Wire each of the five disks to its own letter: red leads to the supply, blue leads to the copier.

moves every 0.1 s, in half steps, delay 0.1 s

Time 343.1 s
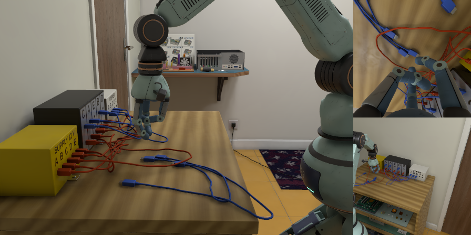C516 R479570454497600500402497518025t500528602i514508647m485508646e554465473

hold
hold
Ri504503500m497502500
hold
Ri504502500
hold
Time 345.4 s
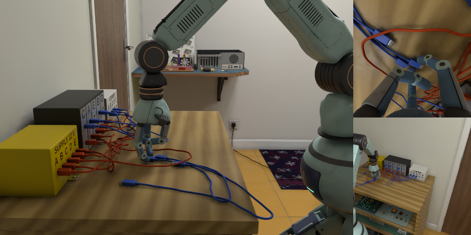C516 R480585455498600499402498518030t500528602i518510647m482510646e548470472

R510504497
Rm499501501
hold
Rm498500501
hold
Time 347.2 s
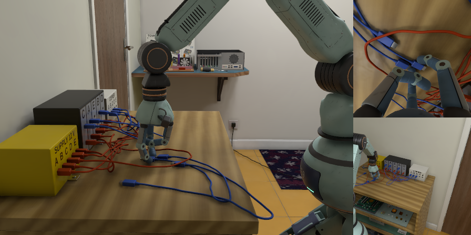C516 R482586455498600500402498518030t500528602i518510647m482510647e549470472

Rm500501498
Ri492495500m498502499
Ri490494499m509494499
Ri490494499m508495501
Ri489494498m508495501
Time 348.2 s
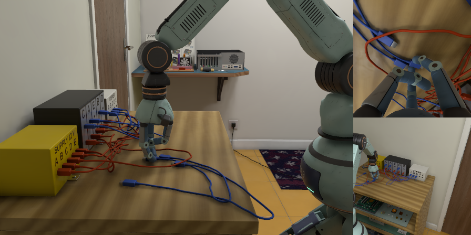C516 R482585455498600500402498518022t500528602i512502648m485507650e549469472

hold
hold
R500492500
R498474506
R492456516499506502500
R486444531502516505500
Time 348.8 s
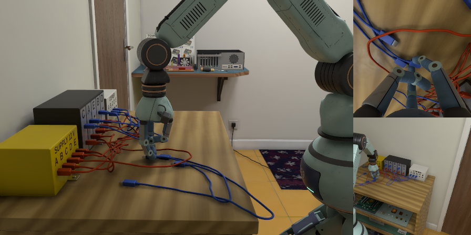C516 R481583455498600500402498518022t500528602i511502648m484507651e550468472

R480446552505534508500i488501496m513496496
R475454572506548511500
R471458581506554513500i489501496m513495496
R470460585508552514500m513495496
R468466589507536509500
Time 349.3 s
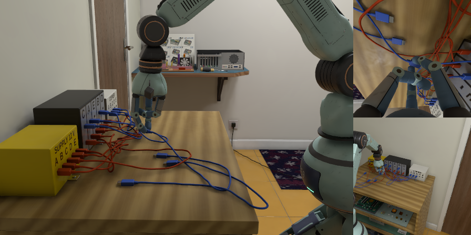C516 R475569471491599505414489549022t500528602i511503648m484507652e555463477

R466476590504516506500
R464484593503500503500
R464488593502488501500
R462488593500484500500
R460492588502482501500
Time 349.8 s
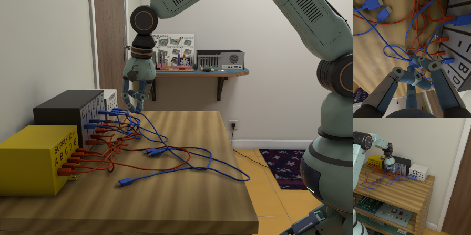C516 R466562496486599510422483560022t500528602i511503648m484506652e553465485

R458498572506470500500
R458508548513458501500
R460514526515454501500
R464518510513460501500
R469520503508478501500
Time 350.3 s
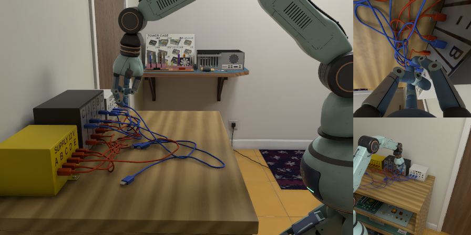C516 R454563512483598512407481531022t500528602i511503648m484505652e545473491

R471520497504492501500
R482512497
hold
R502500501
hold
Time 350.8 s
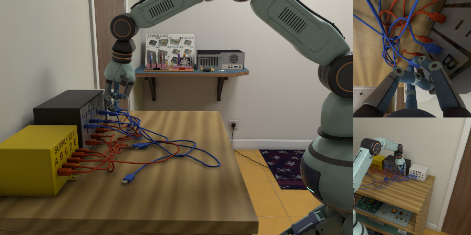C516 R449566513482597513404479521022t500528602i511503648m484505652e541478491

hold
hold
R500486500
R503474499500498500500
R505478498506492496500
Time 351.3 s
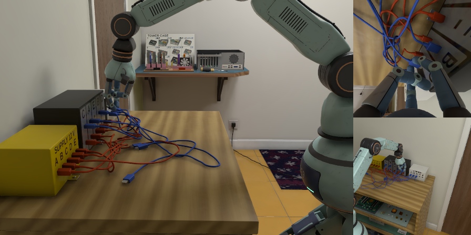C516 R449565513482597513404479521022t500528602i511503648m484505652e541477491

R507490498514484490500
R507500498519480488500
R503506497518480487500
R494514498511486494500
R487520499
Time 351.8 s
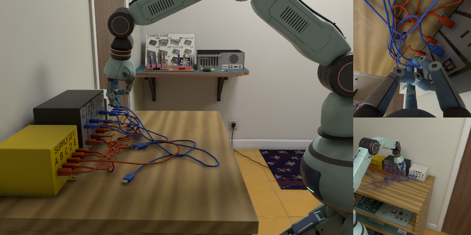C516 R450563512487596524401486504022t500528602i511503648m483505652e541477489

R489514500
hold
hold
hold
R494502498503500499500
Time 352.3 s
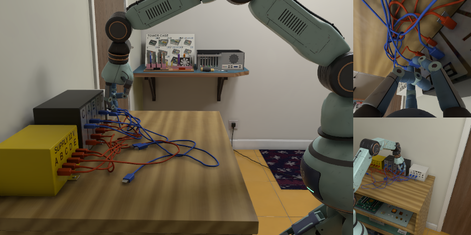C516 R449566512487596524401486502022t500528602i511503648m483505652e539479489

R490502498505500498500
R489500500
R491500501
R493500502
R494500500
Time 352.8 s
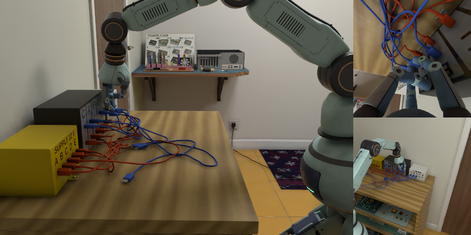C516 R446566512488596527401487502022t500528602i511503648m483505652e537482488

R494500500500500504500
R494498500500500506500
R497496501500500504500
hold
hold
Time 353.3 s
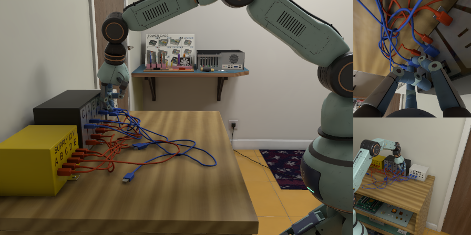C516 R445566512485595527401484502022t500528602i511502648m484504652e537482488

R498500499
R498500499499500502500
R499500502493500512500
R503496503489502524500
R503496503494502528500
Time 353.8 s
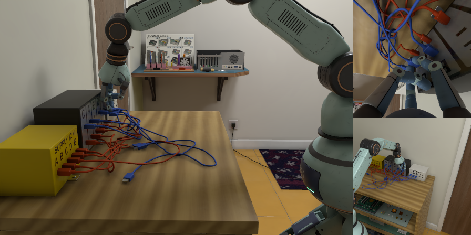C516 R445566512479595524403478503021t500528602i511502648m484503652e539480489

R502498501498502527500
R502500501500502528500
R502502501501500526500
R500502500501500515500
hold
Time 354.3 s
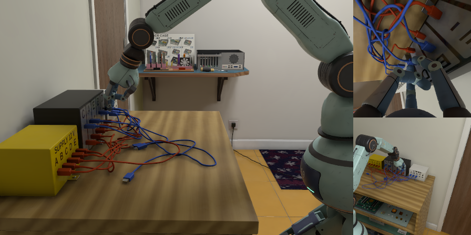C516 R445565513457587523411455504020t500528603i511501648m485503652e547470489

R496498500
R496496500
R497502501
R498508499
R498502499
